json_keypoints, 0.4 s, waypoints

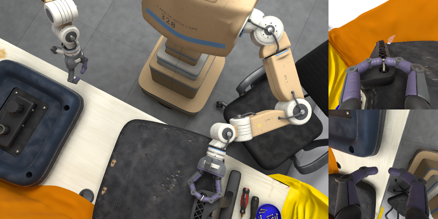R 455 -289 134, 37 9 -93, -92 -13 -37, 21, tips 0 -19 130, 0 19 131. L 650 336 245, 98 15 -8, 12 -94 -32, 4, tips 0 11 130, 0 -9 131. Camera 566 159 1087, -15 -8 -98, -46 89 0
{"right": {"points": [410.7, -299.1, 245.1, 473.4, -286.0, 141.6, 435.6, -291.2, 126.2], "thumb": [0.0, -19.2, 130.1], "index": [0.0, 18.6, 130.5]}, "left": {"points": [531.8, 317.7, 255.5, 651.3, 324.8, 241.6, 648.5, 347.3, 249.3], "thumb": [0.0, 11.3, 129.7], "index": [0.0, -9.2, 131.1]}}

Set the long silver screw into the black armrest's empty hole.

{"right": {"points": [410.6, -299.3, 245.1, 473.4, -286.0, 141.6, 435.5, -291.2, 126.2], "thumb": [0.0, -19.7, 130.1], "index": [0.0, 18.6, 130.4]}, "left": {"points": [519.5, 316.3, 256.1, 638.9, 324.8, 243.0, 636.6, 343.7, 249.5], "thumb": [0.0, 8.5, 128.0], "index": [0.0, -5.7, 129.3]}}
